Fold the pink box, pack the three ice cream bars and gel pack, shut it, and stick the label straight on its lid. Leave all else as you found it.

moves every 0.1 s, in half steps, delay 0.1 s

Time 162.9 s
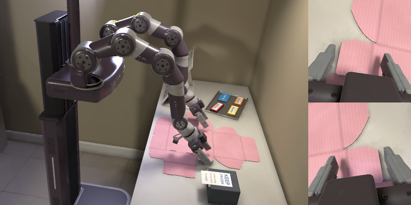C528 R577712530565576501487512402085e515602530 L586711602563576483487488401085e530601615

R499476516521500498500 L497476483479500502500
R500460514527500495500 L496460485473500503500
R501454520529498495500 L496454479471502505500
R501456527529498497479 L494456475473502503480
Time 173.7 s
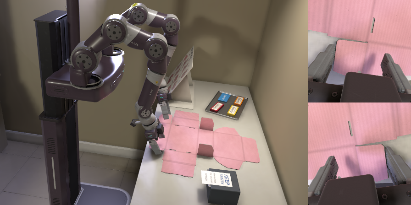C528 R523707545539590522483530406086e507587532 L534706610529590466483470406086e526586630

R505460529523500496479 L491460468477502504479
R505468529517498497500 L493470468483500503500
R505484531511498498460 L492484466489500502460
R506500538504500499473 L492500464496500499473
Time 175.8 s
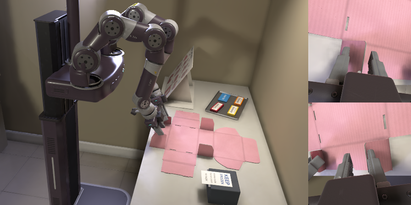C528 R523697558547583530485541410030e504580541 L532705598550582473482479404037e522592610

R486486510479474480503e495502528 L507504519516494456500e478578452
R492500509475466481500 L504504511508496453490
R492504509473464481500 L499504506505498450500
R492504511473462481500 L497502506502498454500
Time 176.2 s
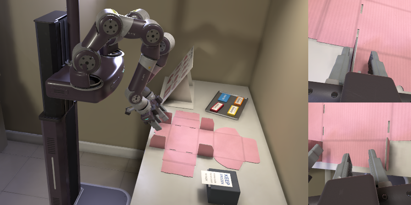C528 R520693560554580527507527404033e502579547 L534706602574565484482496402037e518607601

R492504511472462483500 L495500503499498469500
R492506511474462483503 L496498501500500488474
R494506511474462483500 L498498502500500498500
R494504511472462483500
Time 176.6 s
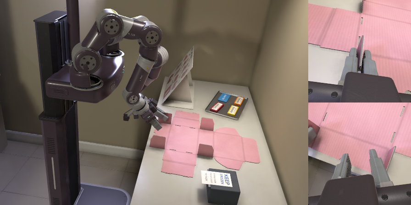C528 R519694562557578527541502409036e501583551 L534707603587547485482500402007e512620597

R492504511472462483500
R492504511474464483500 L500498500500500502500
R494504511474464483500 L504496499503500517500
R494506511474462483503 L511494498505500531500
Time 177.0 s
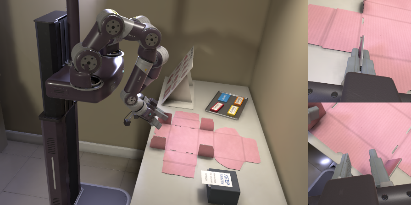C528 R518696565558576528564478426036e499585554 L534706603586549485483500402007e514617597

R492506511472462483500 L513494496506500538500
R492504509472462483500 L513496496507500540500
R494504509474462483500 L513496498507500540500
R494506511474462483500 L513496498507500542500
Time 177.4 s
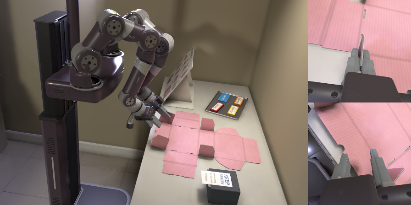C528 R517697567559575530578457454039e499588556 L537705602569571488482500402007e520598601

R492506511474464483500 L513498498509500542500
R492504509476466484500 L512500500509500542500
R495502505484478489500 L512500500507498542500
L513502498507498542500
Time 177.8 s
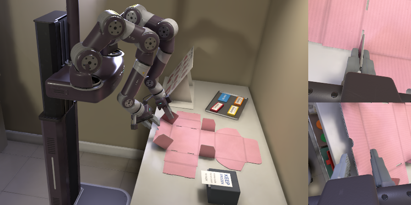C528 R515698569560573533580443482039e498590558 L540705602549587491482500402007e522587604

R500498502 L513504498507500542500
L512504500507500540500
L508504501506500525500
hold
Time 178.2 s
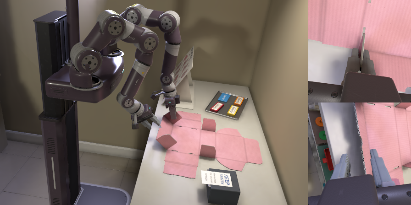C528 R515698569560573532580441487039e498590558 L542705602521598496482500402007e524580606

L498504500
hold
R502502498500500500497
R521514494500500498500 L498504500500498502500
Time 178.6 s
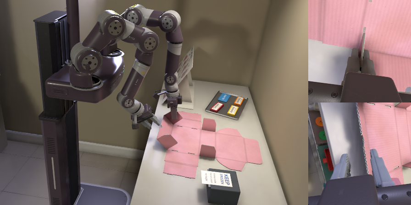C528 R515698569560573532580441486039e498590558 L543705602518598497482500402007e524580606

R542526489501500496495
R549532486499502494500
R545534487497502491492
R536532490496500485500
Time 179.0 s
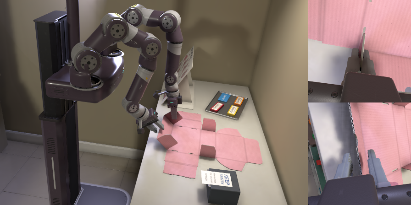C528 R523704568562572532578439486030e502595554 L543705602517598497483500402007e524580606

R530530493497500483500
R517518495498500489500
hold
hold
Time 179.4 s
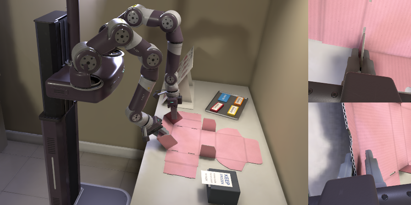C528 R530710566568566531572432488022e503605552 L543705602517598497483500402007e524580606

hold
hold
R498500500500500500478
hold
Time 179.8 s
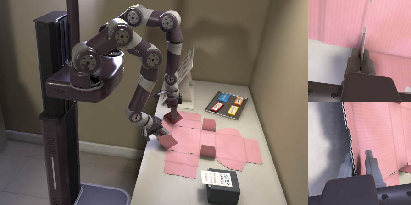C528 R530710566568566531572431488022e503605552 L543705602518598497483500402007e524580606

R500498500
hold
L498504502500500500529
hold
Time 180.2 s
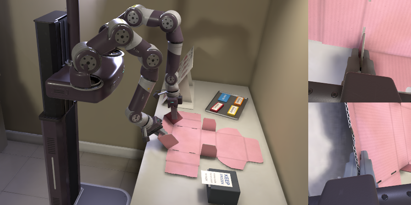C528 R530710566569566531571431488007e503605552 L543705602517599497483500402021e524580606

R498500500500502500500
R496500499
L515488495499500492500
L545468487497500481500
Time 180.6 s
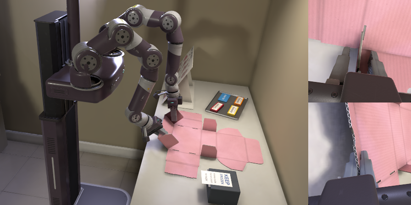C528 R530710566569565531571430488007e503605552 L543705602517598497483500401036e524580606

R498498500502500511500 L570464484496500475503
R498496500503500527500 L584474482497500473500
R500494500506500538500 L590486483496502475506
R500494500507500540500 L592492483496500477500
